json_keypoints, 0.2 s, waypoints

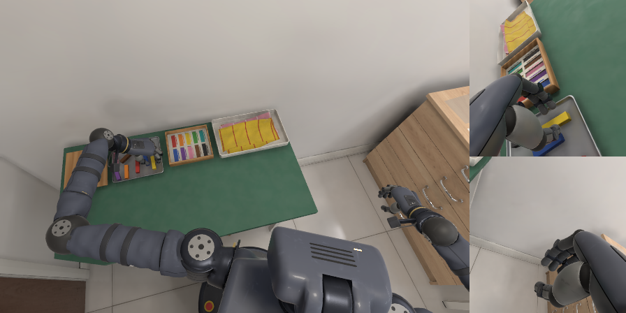R 442 -300 112, 17 4 -99, 95 25 17, 25, tips 15 27 125, 21 67 125, 4 67 125, -12 67 121, -28 69 109. L 351 567 45, 1 0 -100, -59 81 0, 22, tips 15 -28 124, 24 -66 125, 6 -65 125, -10 -40 66, -21 -39 60. Base. Camera 20 145 924, 46 11 -88, 30 -95 3
{"right": {"points": [421.8, -305.2, 229.7, 420.4, -305.9, 107.7, 463.2, -294.7, 115.4], "thumb": [15.0, 26.9, 124.5], "index": [20.9, 66.9, 125.0], "middle": [3.9, 66.7, 125.4], "ring": [-12.3, 67.2, 121.3], "little": [-27.7, 69.1, 109.3]}, "left": {"points": [350.5, 566.6, 165.1, 338.8, 584.0, 45.1, 363.6, 549.7, 45.1], "thumb": [15.1, -28.0, 124.0], "index": [23.5, -65.7, 125.3], "middle": [6.2, -65.1, 124.9], "ring": [-10.1, -40.2, 66.4], "little": [-21.4, -39.0, 59.7]}, "base": [0.0, 0.0, 0.000]}

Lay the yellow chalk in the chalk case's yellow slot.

{"right": {"points": [421.8, -304.8, 229.6, 420.5, -305.6, 107.6, 463.5, -294.9, 115.3], "thumb": [15.4, 26.3, 124.0], "middle": [3.9, 66.7, 125.3], "little": [-27.6, 69.3, 109.3]}, "left": {"points": [350.3, 566.1, 163.4, 337.6, 582.8, 43.4, 362.3, 548.0, 43.5], "thumb": [15.2, -27.5, 124.1], "index": [23.6, -65.2, 125.0], "middle": [6.3, -65.8, 124.6], "ring": [-10.1, -40.2, 66.5], "little": [-20.7, -39.1, 59.1]}}
